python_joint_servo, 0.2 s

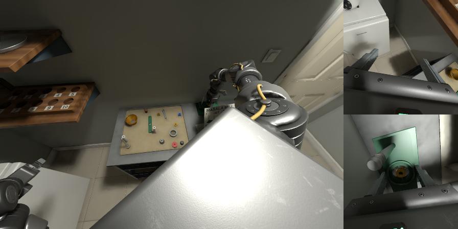R joints 59 63 -104 45 -48 17 27, 392 -709 80, 0 0 -100, -81 59 0, 71. L joints 12 1 11 135 -27 -102 29, 512 323 338, 69 21 -69, 29 -96 0, 110. Torso joints 945. Base. Head -41 54. Camera 106 -49 811, 45 -38 -81, -65 -76 0
right.servo_j([1.025, 1.099, -1.821, 0.790, -0.842, 0.301, 0.468])
right.gripper.move(0.071)
left.servo_j([0.205, 0.016, 0.191, 2.360, -0.467, -1.786, 0.513])
left.gripper.move(0.110)
torso.move(0.945)
base.move(0.000, 0.000, 0.000)
head.move(-0.708, 0.939)

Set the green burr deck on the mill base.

right.servo_j([1.024, 1.100, -1.819, 0.796, -0.842, 0.298, 0.471])
right.gripper.move(0.084)
left.servo_j([0.205, 0.016, 0.192, 2.360, -0.466, -1.785, 0.511])
